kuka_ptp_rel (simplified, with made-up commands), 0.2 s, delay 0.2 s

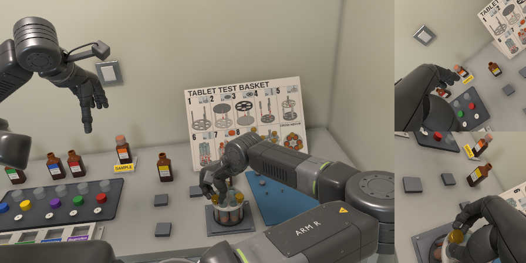R joints 99 70 -104 110 93 -46 -5, 459 -265 110, 0 -1 -100, 72 69 -1, 21, tips 15 29 124, 24 65 125, 6 64 125, -10 42 57, -22 41 52. L joints 112 12 -64 92 73 -112 74, 437 -12 407, 0 0 -100, -100 0 0, 96, tips 15 12 123, 21 -106 124, 4 -106 125, -13 -107 122, -28 -104 102. Torso joints 304. Base. Camera -198 -300 721, 85 8 -51, 2 -99 -11

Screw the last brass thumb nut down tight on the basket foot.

R: PTP_REL {A1 -4.39, A2 -4.85, A3 5.78, A4 -8.88, A5 8.87, A6 -12.57, A7 -22.95}
R: GRIP(21.8)
R: SET_index({index_x 0.0, index_y -1.4, index_z 0.0})
L: PTP_REL {A1 -0.02, A2 0.04, A3 0.01, A4 0.05, A5 0.01, A6 0.01, A7 0.01}
